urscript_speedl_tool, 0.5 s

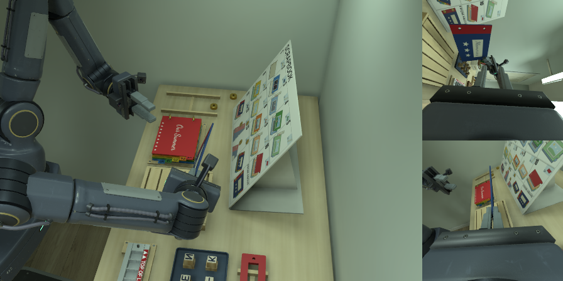R -23 785 776, 4 44 90, 93 31 -20, 3. L -139 750 956, 69 0 -72, 0 -100 0, 26. Base. Camera 966, 1 66 75, 100 -2 0

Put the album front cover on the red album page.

speedl(in_tool([0.005, -0.028, -0.011, 0.15, 0.21, 0.65]), a=5) # right
rq_move(255) # right
speedl(in_tool([0.000, 0.000, 0.000, 0.00, 0.00, 0.00]), a=5) # left
rq_move(195) # left
set_base([0.000, 0.000, 0.000])
